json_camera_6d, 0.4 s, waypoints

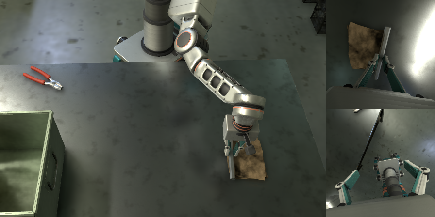R -257 -456 1326, -2 59 81, -68 -60 42, 144. L 232 144 1197, -2 57 82, -100 -5 1, 16. Camera 1083, 2 -59 -81
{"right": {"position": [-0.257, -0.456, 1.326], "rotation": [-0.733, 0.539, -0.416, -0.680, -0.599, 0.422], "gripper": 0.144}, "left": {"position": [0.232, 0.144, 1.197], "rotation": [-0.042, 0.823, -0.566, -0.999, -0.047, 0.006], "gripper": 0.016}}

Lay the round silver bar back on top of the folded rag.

{"right": {"position": [-0.257, -0.456, 1.326], "rotation": [-0.733, 0.539, -0.415, -0.680, -0.600, 0.421], "gripper": 0.144}, "left": {"position": [0.238, 0.154, 1.205], "rotation": [-0.006, 0.821, -0.571, -1.000, -0.016, -0.013], "gripper": 0.000}}
